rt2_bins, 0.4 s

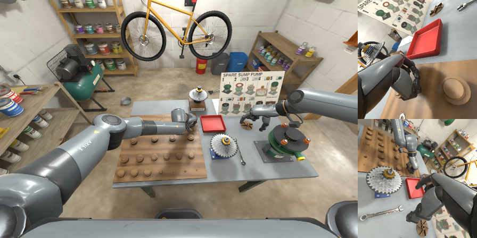R 504 -357 208, 0 -1 -100, 61 80 -1, 50, tips 16 1 124, 28 91 125, 6 44 75, -13 40 66. L 637 -77 9, 8 4 -100, -68 73 -2, 0, tips 17 -39 107, 24 -50 108, 6 -44 69, -13 -40 61. Base. Head 0 50. Camera 127 0 706, 64 0 -77, 0 -100 0

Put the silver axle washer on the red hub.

0 128 128 128 128 128 128 123 128 128 128 128 128 128 128 128 128 128 128 128 128 130 150 128 128 131 210 127 139 129 129 115 129 128 128 132 128 128 132 128 128 128 128 128
